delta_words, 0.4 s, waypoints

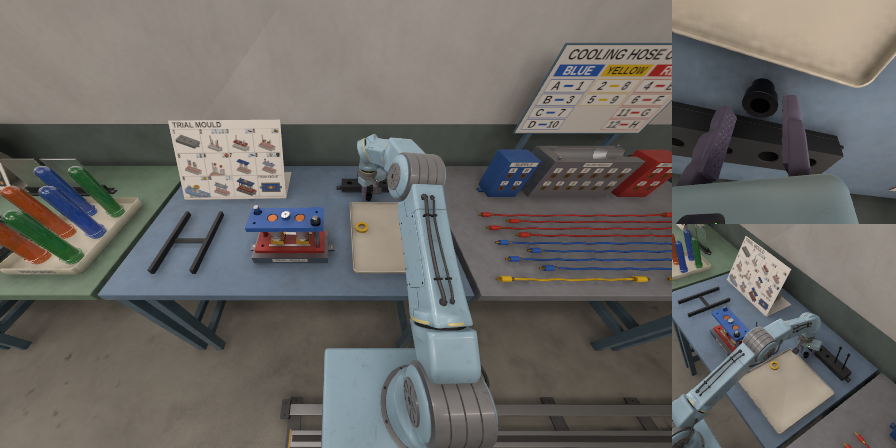R 117 579 706, 0 100 0, -86 0 -51, 44. Base. Head 0 47. Camera 617, 0 73 68, 100 0 0

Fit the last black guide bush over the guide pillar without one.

R right 4 down 8 away 2 tipaway 0 close 13 B500499500 E499500
